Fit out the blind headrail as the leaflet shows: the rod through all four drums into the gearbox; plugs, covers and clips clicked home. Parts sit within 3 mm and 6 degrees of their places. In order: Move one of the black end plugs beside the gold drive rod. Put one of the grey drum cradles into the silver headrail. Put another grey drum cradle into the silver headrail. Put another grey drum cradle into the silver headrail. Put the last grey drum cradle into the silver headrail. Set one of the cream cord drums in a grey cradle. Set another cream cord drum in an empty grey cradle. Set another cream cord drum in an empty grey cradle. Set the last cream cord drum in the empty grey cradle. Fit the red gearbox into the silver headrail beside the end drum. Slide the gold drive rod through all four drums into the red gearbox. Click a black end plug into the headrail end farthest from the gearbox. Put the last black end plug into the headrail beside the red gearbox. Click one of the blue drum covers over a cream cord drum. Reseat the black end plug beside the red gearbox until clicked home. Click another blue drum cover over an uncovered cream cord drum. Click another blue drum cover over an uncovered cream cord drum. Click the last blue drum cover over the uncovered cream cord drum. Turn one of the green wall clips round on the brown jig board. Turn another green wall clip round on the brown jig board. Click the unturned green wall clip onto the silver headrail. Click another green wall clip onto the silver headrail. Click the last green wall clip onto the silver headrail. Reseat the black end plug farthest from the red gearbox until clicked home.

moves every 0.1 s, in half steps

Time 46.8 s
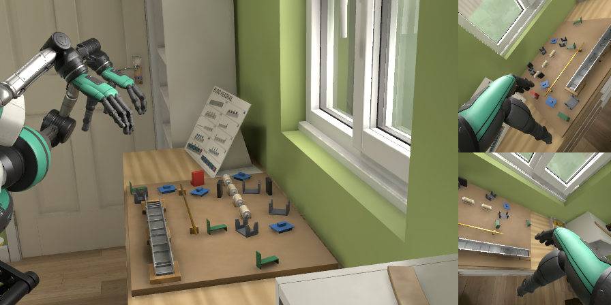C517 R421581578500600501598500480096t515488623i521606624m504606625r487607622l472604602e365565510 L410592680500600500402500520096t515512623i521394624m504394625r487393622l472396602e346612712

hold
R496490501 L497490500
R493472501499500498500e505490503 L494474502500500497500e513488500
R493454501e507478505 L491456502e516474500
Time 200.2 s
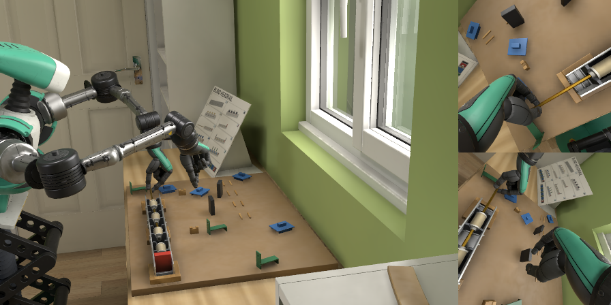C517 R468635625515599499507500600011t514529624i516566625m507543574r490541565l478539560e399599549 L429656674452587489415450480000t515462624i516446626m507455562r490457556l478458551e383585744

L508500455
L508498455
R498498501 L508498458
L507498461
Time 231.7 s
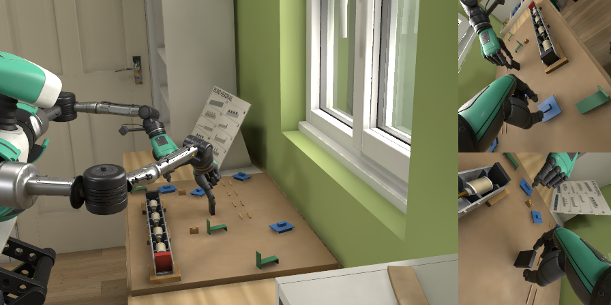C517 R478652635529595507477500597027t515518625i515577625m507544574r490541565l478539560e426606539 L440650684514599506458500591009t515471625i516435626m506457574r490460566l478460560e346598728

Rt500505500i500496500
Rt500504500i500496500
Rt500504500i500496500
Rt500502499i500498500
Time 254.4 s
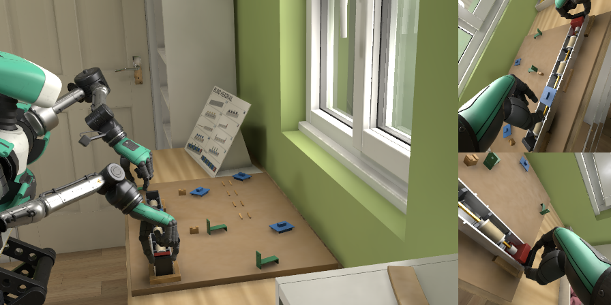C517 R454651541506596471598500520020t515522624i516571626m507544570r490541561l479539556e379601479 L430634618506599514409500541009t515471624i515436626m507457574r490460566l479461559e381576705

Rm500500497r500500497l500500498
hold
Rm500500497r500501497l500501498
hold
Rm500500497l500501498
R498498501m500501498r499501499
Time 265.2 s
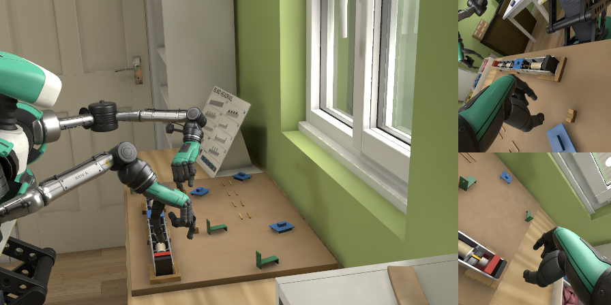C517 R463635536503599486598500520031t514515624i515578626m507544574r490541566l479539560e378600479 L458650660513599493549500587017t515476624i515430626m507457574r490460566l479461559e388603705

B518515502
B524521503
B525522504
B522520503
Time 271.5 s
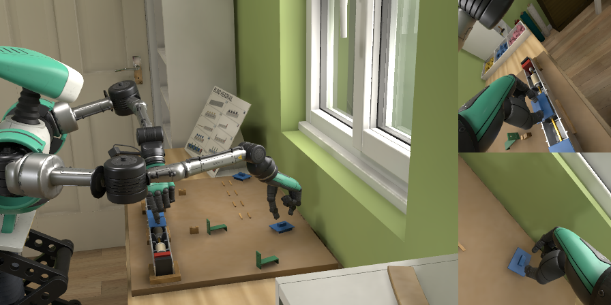C517 R529652602500600499588500548017t515524624i516570626m506544575r490540566l479539560e436604547 L445645589508600501480500598010t515471624i516437626m507455563r490456556l478458551e410585691

Lt501495499i501506499m500501501r500501501l501501501
Lm500501502
Lr500501502
Li500506498m500500502l500500501
hold
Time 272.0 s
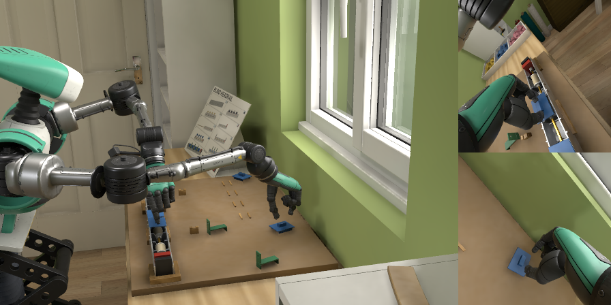C517 R529652602500600499588500548017t515524624i516570626m506544575r490540566l479539560e436604547 L445645590508600501480500598010t516472625i516437626m507456565r490458558l478459552e410585692

R499498498
hold
hold
hold
L502500499501500502500
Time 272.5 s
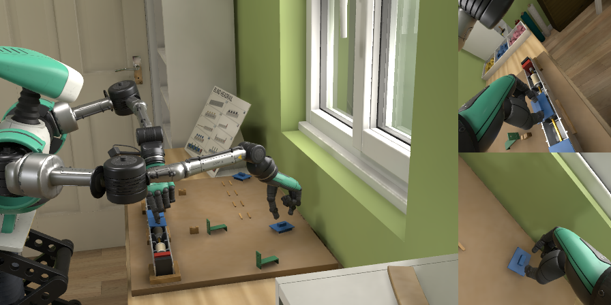C517 R529652602500600499588500548017t515524624i516570626m506544575r490540566l479539560e436603547 L445645590508600501480500598010t516472625i515437626m507456566r490458558l478459553e410585692

L503502498503502508500
L502504496503502510500
L500508497
L500508497
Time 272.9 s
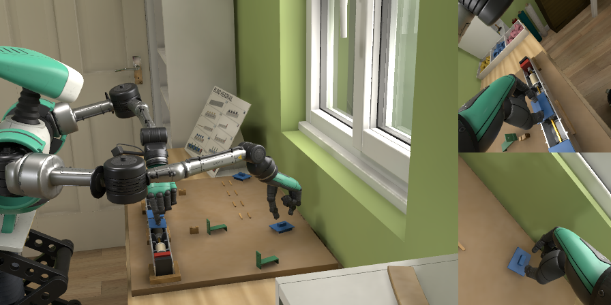C517 R529652602500600499588500548017t515524624i516570626m506544575r490540566l479539560e436604547 L445646589503600503481498598010t516472625i515437626m507456566r490458558l478459553e411587690

L500506500
L501504502
L501504502
L500504500500500497500e499492498
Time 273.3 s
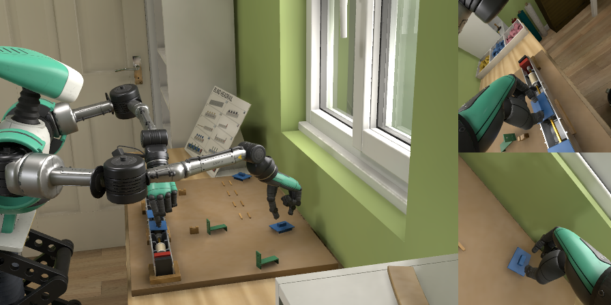C517 R529652602500600499588500548017t515524624i516570626m506544575r490540566l479539560e436603547 L446648589503600503481498598010t516472625i515437626m507456566r490458558l478459553e411588690

L497508500502500493500
L494508499503500488500
L494508499501500489500t500494498
Lt499494498
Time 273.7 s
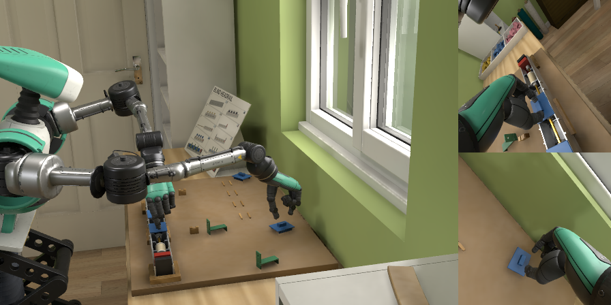C517 R529651602500600499588500548017t515524624i516570626m506544575r490540566l479539560e436603547 L445649589510599504481498598010t516472624i515437625m507456566r490458558l478459553e411585689

Lt499493498
Lt500492498i501507498
Lt500490498i501509498m500500499r499500499l501500499
Lt501489497i502510497m500499498r499499498
Lt501488497i502511497l500500499
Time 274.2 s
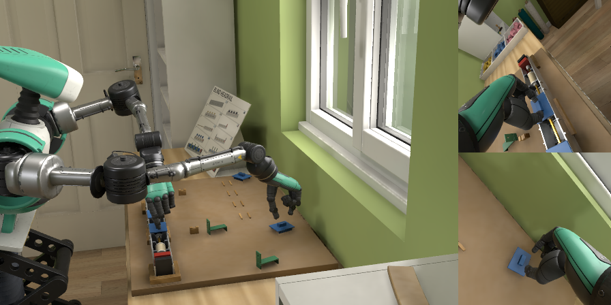C517 R529652602500600499588500548017t515524624i516570626m506544575r490540566l479539560e436604547 L445649589510599504481498598010t515471624i515437625m507455564r490457557l479459552e411585690

Lt501487496i502513496m500500498
hold
Lr500500499
Ll500499499
hold
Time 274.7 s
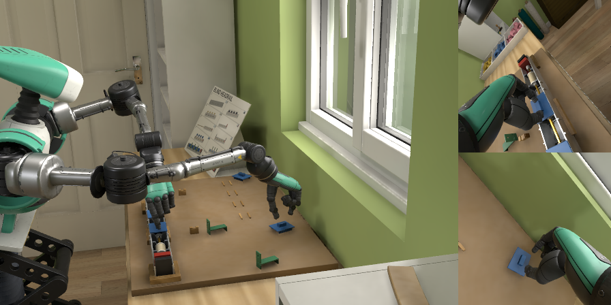C517 R529652602500600499588500548017t515524624i516570626m506544575r490540566l479539560e436603547 L445649589510599504481498598009t515471624i515437625m507455563r490457556l478458551e411585690

hold
hold
L500510500
L500518500
L498524501
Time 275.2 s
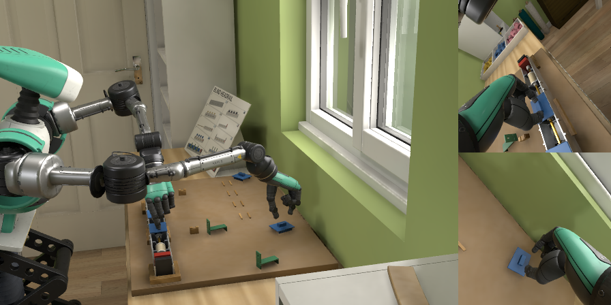C517 R529651602500600499588500548017t515524624i516570626m506544575r490540566l479539560e436603547 L445649589511599503481499598010t515472624i515438625m507455563r490457556l478458551e411585690

L498528501
L498528501
L500526503
L500516503
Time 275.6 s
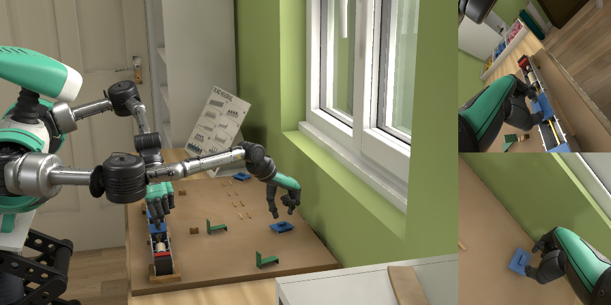C517 R529651602500600499588500548017t515524624i516570626m506544575r490540566l479539560e436604547 L445650589511599503481499598010t515472624i515438625m507455563r490457556l478458551e411585690

L500506503
L500498503
L500494503e499490496
L498494501t501488497i502513496
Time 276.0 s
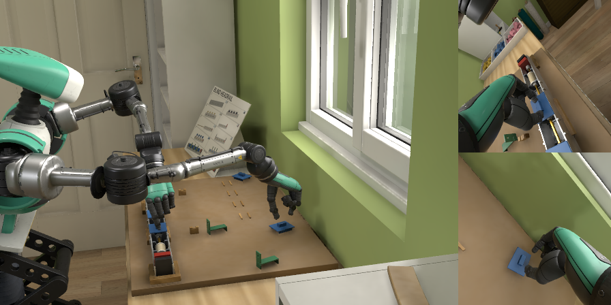C517 R529652602500600499588500548017t515524624i516570626m506544575r490540566l479539560e436604547 L445649589510599504481498598010t515471624i515437625m507455563r490457556l478458551e411585690

L500494500t501490498i502512497
Lt500488497i502514496
hold
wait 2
R495506507501500502500
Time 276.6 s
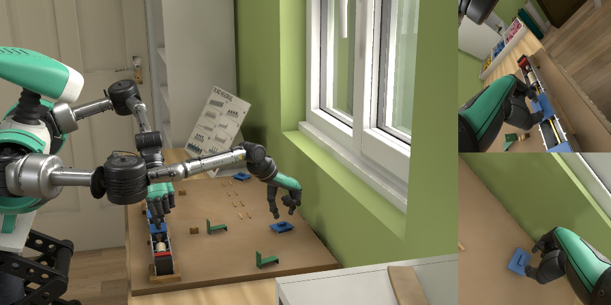C517 R529651602500600499588500548017t515524624i516570626m506544575r490540566l479539560e436604547 L445649589510599504481498598010t515471624i515437626m507455563r490457556l478458551e411584689

R489512511
R490520510
R497524502
R500526500
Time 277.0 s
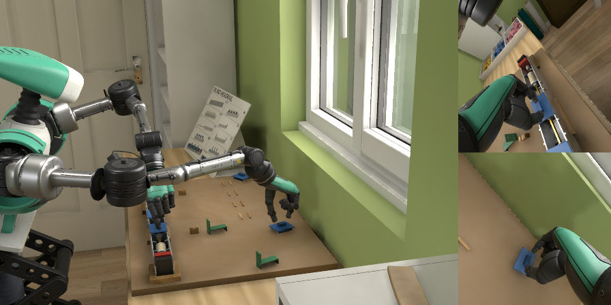C517 R528655603499600500588501548017t515524624i516570626m506544575r490540566l479539560e436605547 L445649589510599504481498598010t515471624i515438626m507455563r490457556l478458551e411584689

R498524501
R498516501
R498510501
Ri499500500
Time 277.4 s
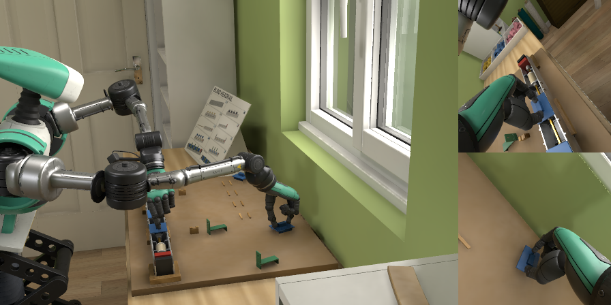C517 R528659603500600500588500548017t515524624i516569626m506544575r490540566l479539560e436607547 L445649589510599504481498598010t515471624i515437626m507455563r490457556l478458551e411584689

R499504498500500500500
hold
Ri499501500
Rt500503500i500497500 Lt501491498i502510497
Rt500505500i500494500 L498502501t500497499i500504499
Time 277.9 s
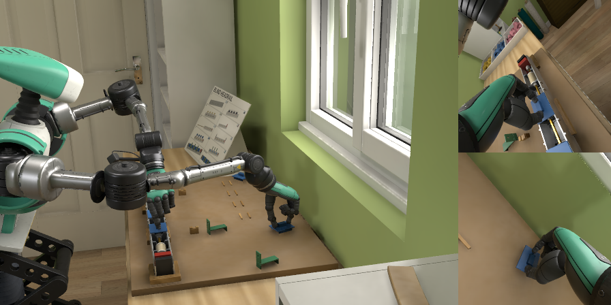C517 R528659603500600500588500548017t515524624i515569626m506544575r490540566l479539560e436607547 L445649589510599504481498598010t515472624i515437626m507455563r490457556l478458551e411584689

L498506501t500501500i500499500
Rt500505500i501493500 Lt500501500i500499500
Rt499500500i501492500 Lt500502500i500498500
Rt500499500i501492500 L500504500t500502500i500498500
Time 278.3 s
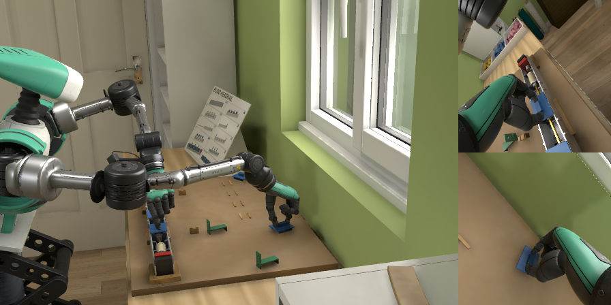C517 R528658603500600500588500548012t515527625i515564627m506543575r490540566l479539560e436607547 L445649589510599504481498598013t515474624i515436625m507455563r490457556l478458551e411584689

Rt500502499i500495498 L500502500t500504500i500493500m500500502r500501501l500501501
Rt501509498i501492497m500500499r500500499l500500499 L500488500t500503500r500501502l501503503
Rt501514497i502488496m501500497r500500497l501500497 L501472502t500501500i499492500m500502507r500502506l501501503
Rt501516496i502486495 L507464512500494500500i500498500m499502508r500501504l501501505
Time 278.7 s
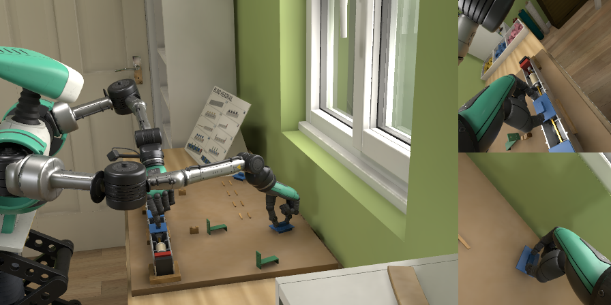C517 R528659603500600500588500548010t515528624i516563626m506544573r490540564l479539558e436607547 L445646589510599504481498598019t515476624i515428625m507457568r490459560l478460554e410584690

Rm500500497r500500497l501501497 L512466529500484500500i500501500m499501507l501501504
Rt501514496i502485495m500500497r500500497l501500497 L524478553500472500500m499499505r500502503l500501502
Rt501513497m500500497r500500497 L537494576500462500500m500499502r500502503l500500502e473472544
Rm500500497r500500497l500500498 L547500592502454499500m500499502r500501503e469468548
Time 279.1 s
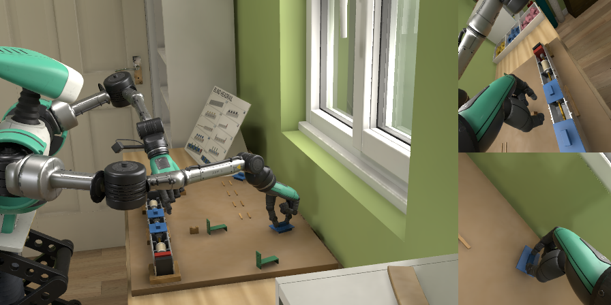C517 R528659603500600500588500548009t515529624i515562626m507544569r490540561l480539555e436607547 L452642602509599506459498591018t515476624i515429626m506457573r490461564l478461557e406579697

R500502500 L551500603502448499500l501500502e465468546
R497492500m500500497r500501497l500500498 L550500606500446500500r500499501
R497480500 L550502606500446500500r500499501
R498460497500496500500t501514496i502486496m500500497l500501498 L553500606503446500500r500499501l500500501
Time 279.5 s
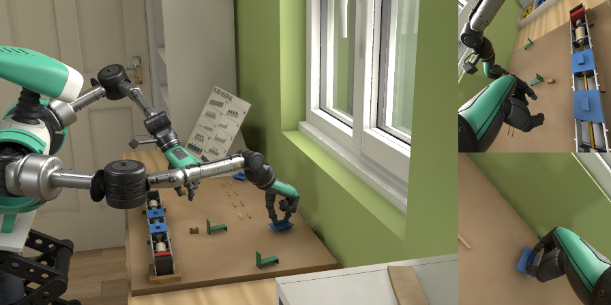C517 R528656603500600500588500548010t515528625i515562626m507544566r491541558l479539553e436606546 L463643624507599509427499569018t515476624i515429626m506457574r490460565l479461559e399575707

R491446495500492500500m500500497r499501498 L551500607504446499500e476486524
R466438483500482500500 L551500607502446499500r500500501e478486520
R441442470501472502500e475480423 L553500606502448499500
R414458456502460503500m500501499r500502499l500501499e462490400 L552500604503448500500
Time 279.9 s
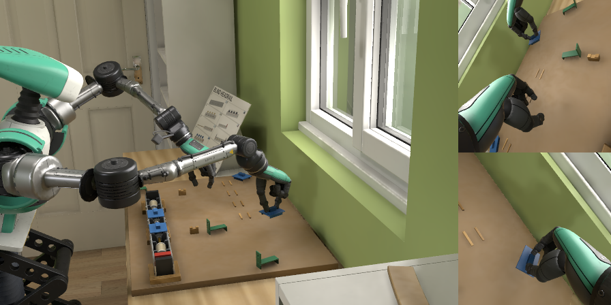C517 R519644599500600500579500561009t515529624i515562626m507544564r490542556l479541551e433602537 L474643647503599511407499536018t515476624i515429626m506457574r490460566l478461560e395573712

R397480447502452503500e453504395 L553498606504446499500
R387494441502448503500e442512398 L551500607504446499500
R385500441501448504500e439512410 L553500606503446500500
R383500442502448506500e438510421 L553502606503446500500
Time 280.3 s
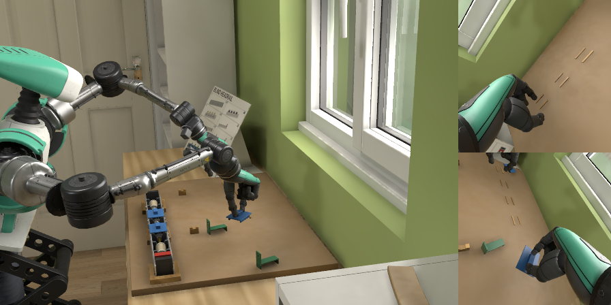C517 R496643587499600501552500585010t515529624i515562626m507545563r490543556l478541551e422603516 L485642670498599512400498496018t515476624i515429626m506457574r490460566l478461560e394573713

R383502442502446506500e438508431 L553502609504446499500
R386500442502446506500e437504440 L554500608503446498500
R386500442499448506500e438500447 L553500606503446498500e526530482
R386500442499448506500e437496453 L552502604503448500500e533542477
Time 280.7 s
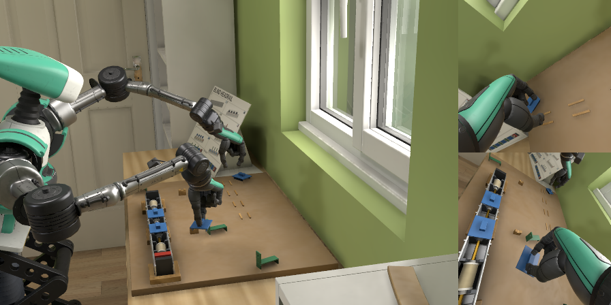C517 R471643575497600500517500599010t515529624i515562626m507545563r490543556l478541551e408604503 L496642692494599512409499458018t515476624i515429626m506457574r490460566l478461560e398577710

R388502446499448506500 L551506603503450500500
R402502453501454507500 L543514586503456500500
R421506461499464506500 L531530562503466500500
R448514472499474506500 L520538535503478500500
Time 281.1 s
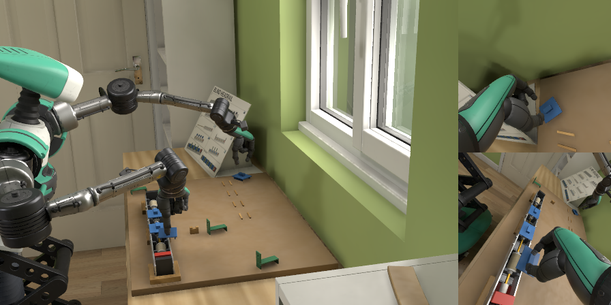C517 R452643566495600499487500599010t515529624i515562626m507545563r490543556l478541551e396603495 L504647709489599510425499433018t515476624i515429626m506457574r490460566l478461560e406586703

R468524485500484503500 L510536515502490499500
R485518494500492503500 L504524505502496499500
hold
hold
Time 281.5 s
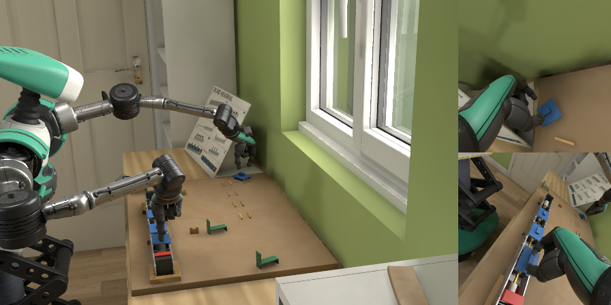C517 R450646565493600499482500598010t515529624i515562626m507545563r490543556l478541551e393603494 L505651710490599510428500431018t515476624i515429626m506457574r490460566l478461560e408590701

hold
hold
hold
L500498497
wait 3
R498500501
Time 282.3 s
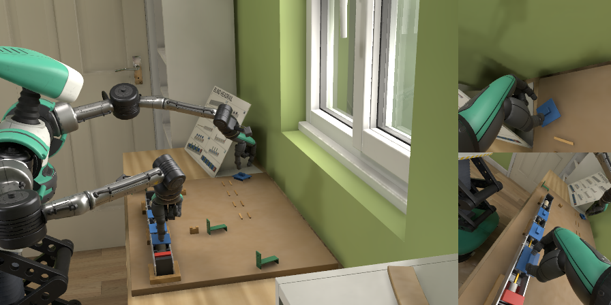C517 R450646565493600499482500598010t515529624i515562626m507545563r490543556l478541551e394603494 L505651710490599510427500431018t515476624i515429626m506457574r490460566l478461560e408590700

R497500502498498504500
R497504502498496504500
R500508503
R500510500
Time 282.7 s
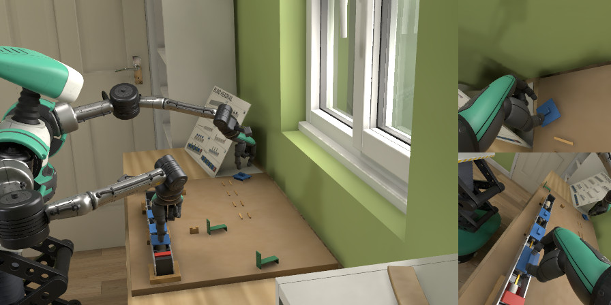C517 R449647565491600498480500598010t515529624i515562626m507545563r490543556l478541551e395604495 L505651710490599510427500431018t515476624i515429626m506457574r490460566l478461560e408590700

R502506499
R503502500
R501502502
R500504500499500498500
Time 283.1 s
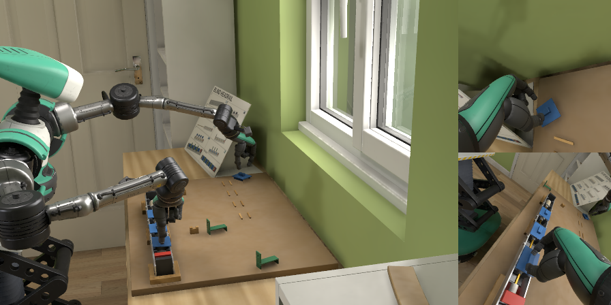C517 R450648565491600498480500598010t515529624i515562626m507545563r490543556l478541551e395604495 L505651710490599510427500431018t515476624i515429626m506457574r490460566l478461560e408590700

R497508500501500494500
R494510499501500489500
R493508498503500488500
hold
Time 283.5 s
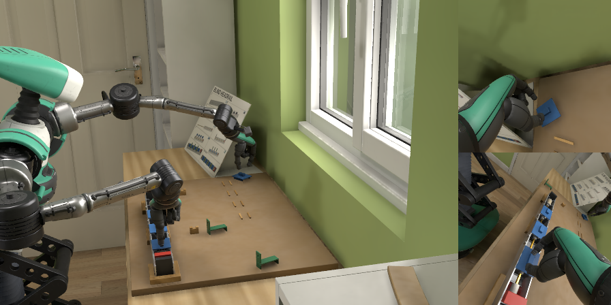C517 R449650565498600499480501598010t515529624i515562626m507545563r490543556l478541551e392603494 L505650710490599510427500431018t515476624i515429626m506457574r490460566l478461560e408590700

hold
R500504500
hold
R500508500
R500514500
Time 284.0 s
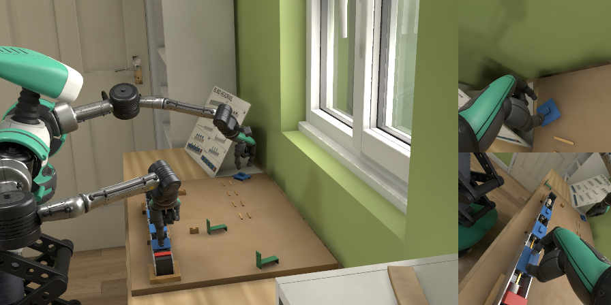C517 R449650565498600500480500598010t515528624i515562626m507545563r490543556l478541551e391603494 L505650710490599510427500431018t515476624i515429626m506457574r490460566l478461560e408590700

R500522500
R499528498
R500528497
hold
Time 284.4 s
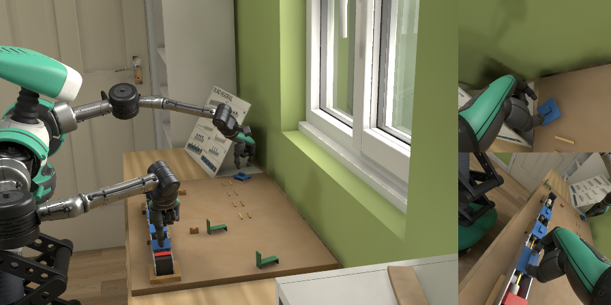C517 R449650566499600500480500598011t515527624i515561625m507545563r490543556l478541551e391603494 L505650710490599510427500431018t515476624i515429626m506457574r490460566l478461560e408590700

R500524497
R500512497
R500504497
R500496497
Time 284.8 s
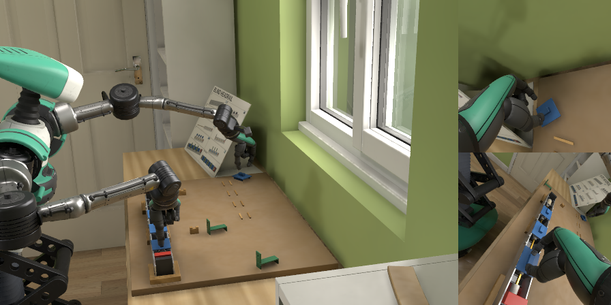C517 R449650565498600500480500598010t515528624i515562626m507545563r490543556l478541551e392604494 L505651710490599510427500431018t515476624i515429626m506457574r490460566l478461560e408590700

R500494497
R500494500
hold
hold
hold
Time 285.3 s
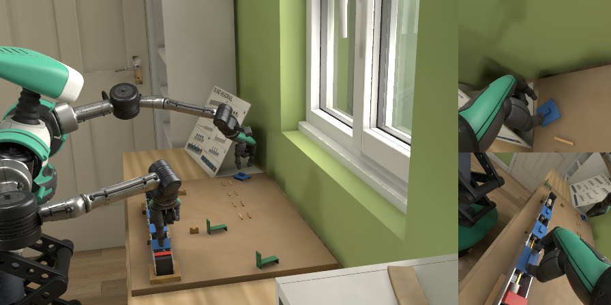C517 R449650565498600499480500598010t515529624i515562626m507545563r490543556l478541551e392603494 L505650710490599510427500431018t515476624i515429626m506457574r490460566l478461560e408590701

hold
Rt501513497i503485495 L491504495t500496500i500505500
L483508488500498500500
L485514491t500496500i500506500
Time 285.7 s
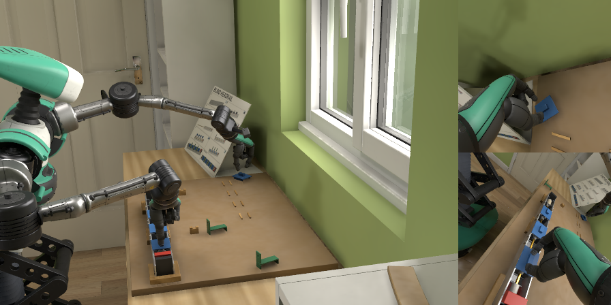C517 R449650565498600499480500598010t516528625i516562626m507545563r490543556l478541551e392603494 L503652708490599510428500431012t515473624i515433626m506457574r490460566l478461560e407589702

L493520498t500499500i500502499
L497524500t501495499i501506498m500500499r500500499l501500499
L500522500t500501500i500501500m501500500r500499500l501500500
L500516500t500497499i500504499m500500499r500500499l500500499
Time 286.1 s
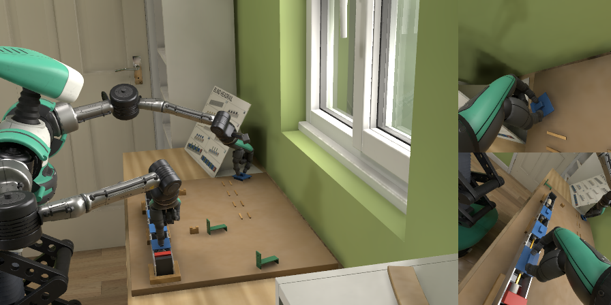C517 R449650565498600499480501598010t516528625i516562626m507545563r490543556l478541551e392603494 L503656708490599510428500430008t515471624i516437625m507456574r490460566l479461559e407591702

L500510500t501493498i501508498m500500497r500500497l500500498
Lt501489497i502511497r500500497
Li501508498m500500497r500500497l501499497
Lm500500497r500500497
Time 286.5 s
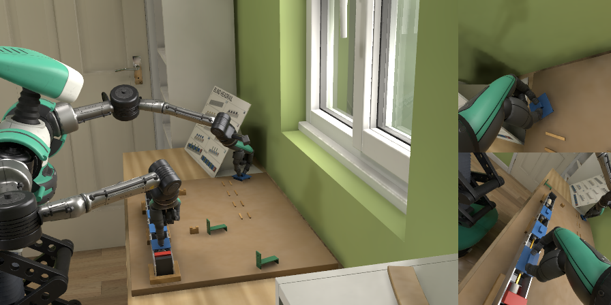C517 R449650565498600499480501598010t516528625i516562626m507545563r490543556l478541551e392603494 L503657708490599510428500430001t516466623i516443624m506456570r490460562l479460556e407591702

Lm500500497l501499498
Lt500495499i500504499m500500497r500500497l500500498
Lt500498500i500502500m500500497l500500498
L497502500t500499500i500501500m500500497r500499498l500500498
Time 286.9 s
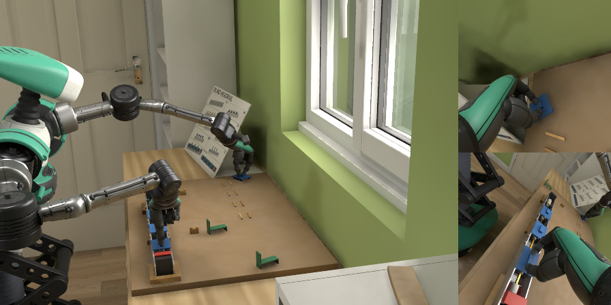C517 R449650565498600499480500598010t516528625i516562626m507545563r490543556l478541551e392603494 L503657708490599510428500431002t515466623i516443624m507456566r490460559l479460554e407591702

L497502502t500500501i500499500m500499498
Lt500501500m500500501r500499500l500500501
Lt500502501i500498501m500500503r500499502
Li500499501m500501504r500500503l500501502
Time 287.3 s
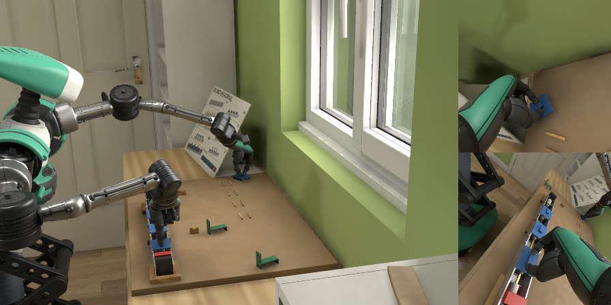C517 R449650565498600499480500598010t516528625i516562626m507545563r490543556l478541551e392603494 L503657708490599510428500431003t516467624i516442624m507456567r490459560l478460554e407591702

Ll501501502
R500500500t500507498i500492498 Lt500497499i500502499m500500502r500500502
R500504500t499500500i500499500 Lt500493498i500507498m500500499r499500500
R500504500t500499500i500501500 Lt500490497i501509497m500500497r500500497l500499498
Rt500499500i500502500 Lt501491497
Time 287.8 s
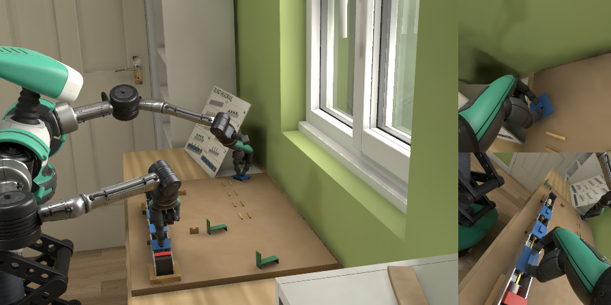C517 R449650565498600499480500598012t515527625i516563626m507545563r490543556l478541551e392603494 L503657709490599510428500431001t515466623i516443624m507457568r490459561l479460555e407591702

Rt500498500i500503500 Lt501490497i502509497m500500497l500499498
R499504498t500497500i500503500 Lm500500497r500499497l500499498
R500496500t500493500i500511500m500498503r500498504l500499503 Ll500499498
R498480501t500489499i500518499m500499506 Li501509497m500499498
